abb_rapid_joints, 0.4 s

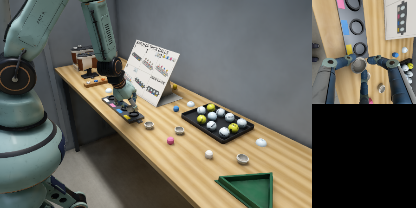R joints -7 22 142 138 23 -111, 381 118 88, 39 32 -86, 89 -37 27, 36, tips 0 -30 147, 15 9 143, -26 16 146. Torso joints 286. Base. Camera 147 -823 585, 31 83 -46, 94 -35 0
MoveAbsJ [-7.0,22.1,141.7,137.7,22.6,-110.8], vmax, fine, tool0;
g_MoveTo 36.0;
Set_thumb [0.0,-30.3,146.5];
Set_index [15.4,8.7,142.7];
Set_middle [-25.6,15.6,146.2];
Set_torso [285.9];
Set_base [0.0,0.0,0.0];

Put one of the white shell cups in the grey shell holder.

MoveAbsJ [-8.0,22.3,141.8,136.0,23.0,-109.7], vmax, fine, tool0;
g_MoveTo 20.7;
Set_thumb [0.0,-21.6,143.9];
Set_index [15.3,8.6,142.7];
Set_middle [-17.1,4.8,142.0];
Set_base [0.0,0.1,0.0];
